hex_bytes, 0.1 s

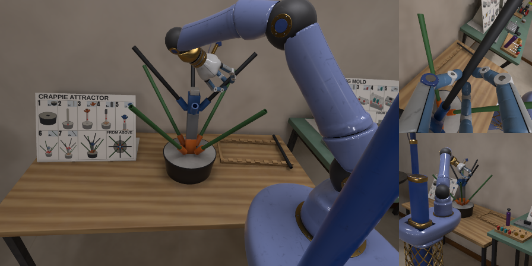R 122 283 809, 69 59 41, 35 23 -91, 21, tips 0 -15 146, 18 11 147, -16 11 147. Base. Camera 704, 5 53 84, 100 -8 0

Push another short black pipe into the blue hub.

7FE7FF809800800800DD180080080080E808801800800800800800800
